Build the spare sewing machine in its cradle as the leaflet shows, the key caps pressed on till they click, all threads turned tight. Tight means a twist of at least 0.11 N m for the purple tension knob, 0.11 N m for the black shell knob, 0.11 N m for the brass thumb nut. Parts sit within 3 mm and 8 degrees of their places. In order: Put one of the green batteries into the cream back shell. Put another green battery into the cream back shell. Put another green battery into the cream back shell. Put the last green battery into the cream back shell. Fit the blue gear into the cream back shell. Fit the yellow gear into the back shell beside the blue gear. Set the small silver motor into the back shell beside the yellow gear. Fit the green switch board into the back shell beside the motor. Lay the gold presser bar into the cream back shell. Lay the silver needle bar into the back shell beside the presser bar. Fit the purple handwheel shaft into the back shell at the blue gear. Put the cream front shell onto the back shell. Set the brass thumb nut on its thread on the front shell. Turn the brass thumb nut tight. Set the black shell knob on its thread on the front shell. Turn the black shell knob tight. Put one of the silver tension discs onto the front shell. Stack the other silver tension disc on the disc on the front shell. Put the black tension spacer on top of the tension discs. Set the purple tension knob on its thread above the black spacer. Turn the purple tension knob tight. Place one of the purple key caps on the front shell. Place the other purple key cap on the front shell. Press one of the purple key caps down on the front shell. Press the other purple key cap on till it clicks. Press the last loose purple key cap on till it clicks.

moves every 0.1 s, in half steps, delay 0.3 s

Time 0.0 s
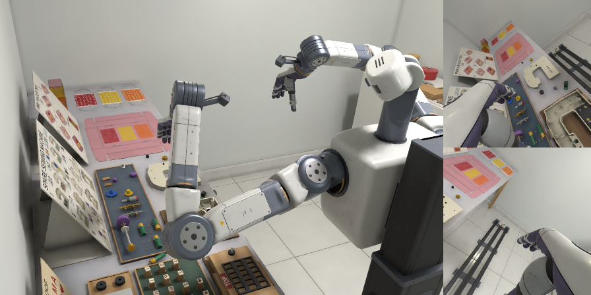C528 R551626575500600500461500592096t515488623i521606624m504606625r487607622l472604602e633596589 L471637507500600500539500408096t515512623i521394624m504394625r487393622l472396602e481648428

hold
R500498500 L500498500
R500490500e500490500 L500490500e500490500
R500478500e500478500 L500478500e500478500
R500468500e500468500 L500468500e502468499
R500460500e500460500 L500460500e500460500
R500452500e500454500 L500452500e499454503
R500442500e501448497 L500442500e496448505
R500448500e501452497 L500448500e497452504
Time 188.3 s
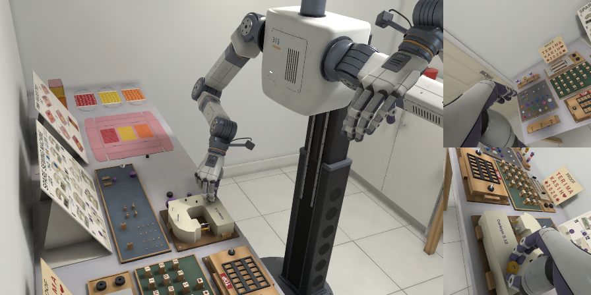C528 R494695534500600500460500408020t514529625i524562626m507566626r490540566l479539559e485646638 L566578430500600500585500553096t515512623i521394624m504394625r487393622l472396602e643589452

Rt503517495i499494497m500492497r500500497l500501498
R501502502500502500500t503525492i498490496m500489496l501500497
R500502500500504500500i498489496r500500497l501500497
R499502498500506500500i498488495r500500497l501501497
R497502499500510500500i497487495m499493497r500500497l501500497
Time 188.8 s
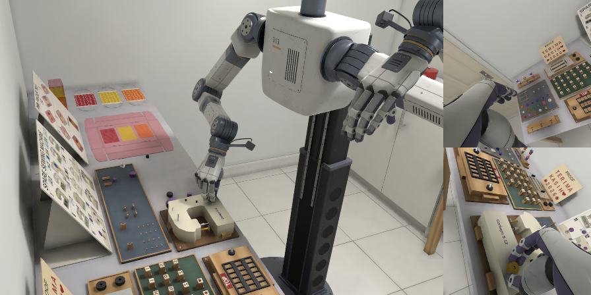C528 R494695534500600500458500409014t514532624i524560626m506562624r490540564l479539558e486646638 L567578430500600500585500553096t515512623i521394624m504394625r487393622l472396602e643589452

R497500499500524500500t505522492i497488496r500500497l500500498e519514493
R497500499500536500500t506522492r500500497l500500498
R497502499501546502500
R497502499501550502500
R497502499501552502500r500501498l500501499
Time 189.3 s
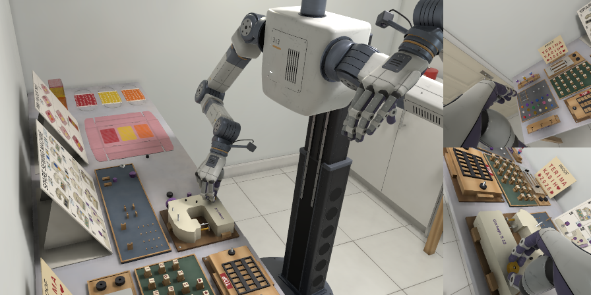C528 R495695534501600500445500417013t512532624i524560625m505561624r490540559l479539554e490649637 L567578430500600500585500553096t515512623i521394624m504394625r487393622l472396602e643589452

R497500499500552500500
R496500500500552500500e549526464
R496500502501548502500t508521492i498491496m500492497r499501499l500501499
R496500502501538502500
R496500502500526500500
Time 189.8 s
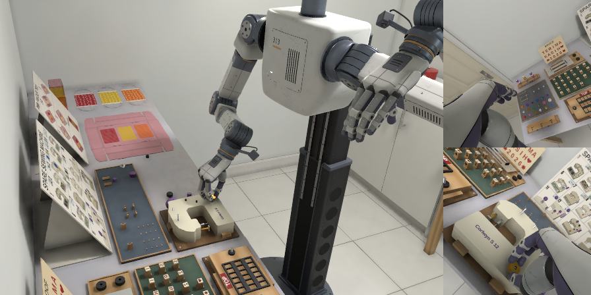C528 R495695534501600500415500448012t510533624i524558625m505562624r491541557l479540552e504657630 L567578430500600500585500553096t515512623i521394624m504394625r487393622l472396602e643589452

R496500502500520500500t511521493r500502499l500501499
R496500502501518502500
R496500502503518501500
R496500502502518499500
R496500502500518500500
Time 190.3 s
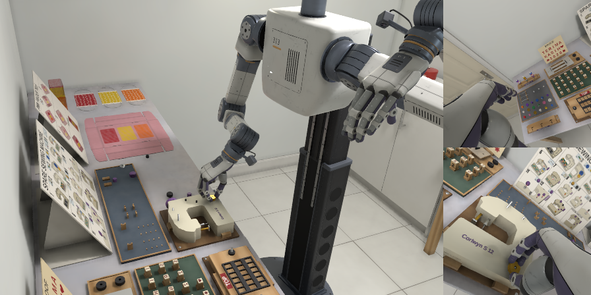C528 R495695534500600500405500469012t510533623i524558625m506562624r490543556l478542551e511660625 L567578430500600500585500553096t515512623i521394624m504394625r487393622l472396602e643589452

R496500502500518500500t512521492m500491496
R496500502500518500500
R496500502500518500500e508502485
R498500501501518502500t513522492i497490497
R500500500500494500500
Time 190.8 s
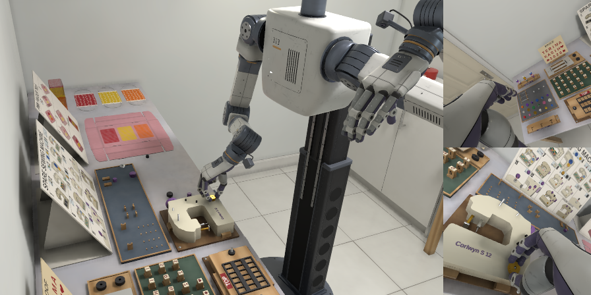C528 R495695534500600500401500483012t510533623i524558625m506562624r490543556l478542551e515661621 L567578430500600500585500553096t515512623i521394624m504394625r487393622l472396602e643589452

hold
Rt506520492m499489495
Rt501518493
Rt493512495m500493497
R503500501500500500500i499492497m500493498
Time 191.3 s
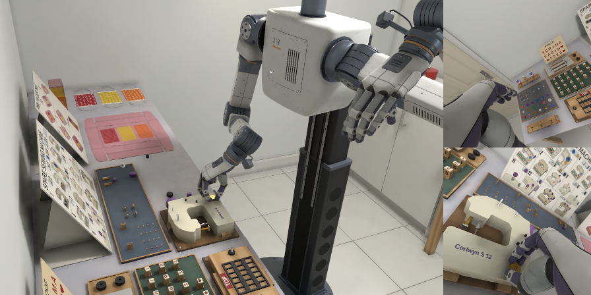C528 R494695533500600499401500484002t525541621i523556625m506562624r490543556l478542551e514661620 L566578430500600500585500553096t515512623i521394624m504394625r487393622l472396602e643589452

Rt492505499
Ri499492497
Rt493507498m500492497
Rt494507497i499492497m500492497
R503502505502498499500t494504499i499494498m500494498r500500501l501499501
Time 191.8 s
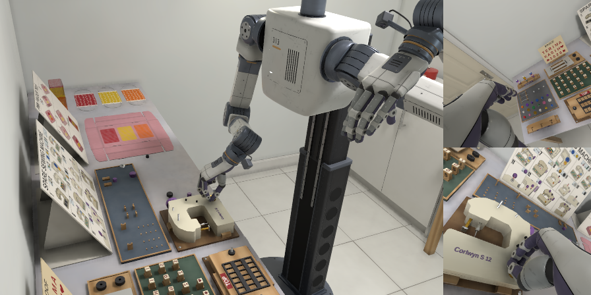C528 R494695533500600499401500485000t525548619i522553624m505559624r490543556l478542551e514661620 L566578430500600500585500553096t515512623i521394624m504394625r487393622l472396602e643589452

R502504508502496499500t492493502i500503500m501500500r500499502l500499501
R502504508502494499500t491481504i501512501m501507501r500498506l501497505
R504504507502490499500t490477504i501514501m501509501r500498509l501498508
R504504507502476499500t488474504
R505506509502458499500t486474504
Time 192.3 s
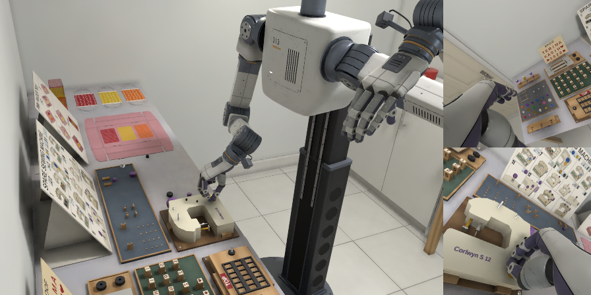C528 R494695533500600499401500483000t525547619i523558625m506561624r490542558l478540553e514661620 L566578430500600500585500553096t515512623i521394624m504394625r487393622l472396602e643589452

R505506509502430499500t485477503i500501500
R501502502500404500500t495493501e399456570
R500502500500386500500t502505500i500499500
R500502500499380498500t505508500i500499500
R501500502499408498500t504507500i500498499
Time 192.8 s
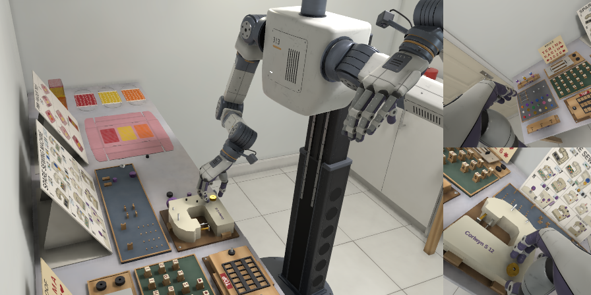C528 R494695534500600500418500443036t510517624i524569626m507568625r490541566l479539559e502656631 L567578430500600500585500553096t515512623i521394624m504394625r487393622l472396602e643589452

R502500504499454498500t502504500
hold
Rt501506499i500497500m500497499
Rt501513497i499494499m499493498r500500497l500500498
Rt502517495i499492498m499491497
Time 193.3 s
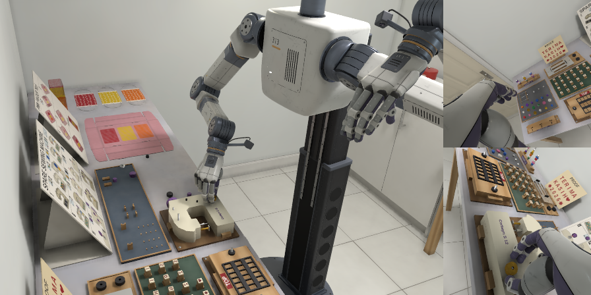C528 R494695534500600500466500406026t515526624i523566625m507568625r490541566l479539559e484645639 L566578430500600500585500553096t515512623i521394624m504394625r487393622l472396602e643589452

Rt500496501i501498501m500497501r500500501l500500501
R502500499t499495501i501503501m501504502
R504500500t500504499i500499499m500501500r500500501l500500501
R504502500502502499500t501517496i499493498m500494498r500500497l500500497
Rt502522493i498490497m499490496l501500497
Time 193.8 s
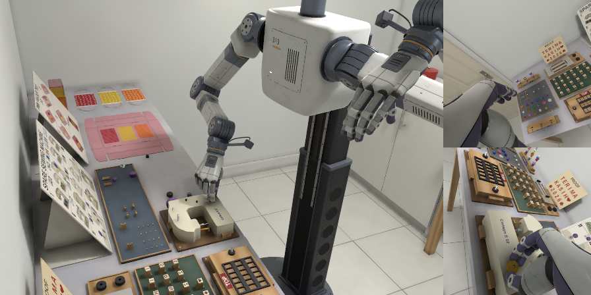C528 R494695534500600500466500406019t515529624i524563625m506563625r490540565l479539559e484645639 L566578430500600500585500553096t515512623i521394624m504394625r487393622l472396602e643589452

R500500500500504500500t501515495i499493498m500492497r500500497
Rt501512497i499495499m500494498r500500497l501501498
Rt501511497l500500498
R500500500500504500500r500500497l500500498
R500500500500506500500t501512496r500501497l500500498
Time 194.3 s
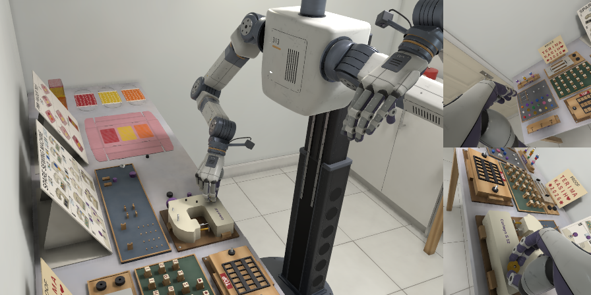C528 R495695534500600500464500407013t515533623i524562625m506562624r490540562l479540556e484645639 L566578430500600500585500553096t515512623i521394624m504394625r487393622l472396602e643589452

R500502500500510500500t501513496i499493498m500492497l500501498
R500502500500522500500e519514493
R500500500500536500500r499501498l500501498
R500500500500546500500t503515495i499493498m499491497
R500500500500550500500t503513496i499494498m499492497
